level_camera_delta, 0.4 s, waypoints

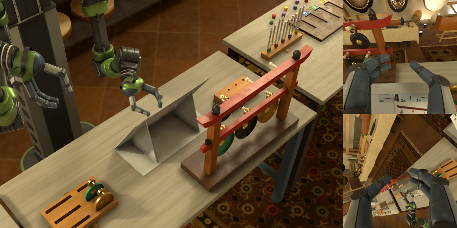R -283 877 899, 65 74 -19, -76 64 -10, 40, tips 0 -28 145, 12 28 147, -12 29 146. L -58 1267 1238, 67 30 -68, -74 16 -66, 42, tips 0 30 146, 12 -29 147, -12 -29 147. Base. Camera 1587, 1 72 69, 100 -1 0

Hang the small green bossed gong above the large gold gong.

R500500500500500500501t500500500i500500500m500500500 L351564455500494494501t500500500i500500500m500500500 B500500500
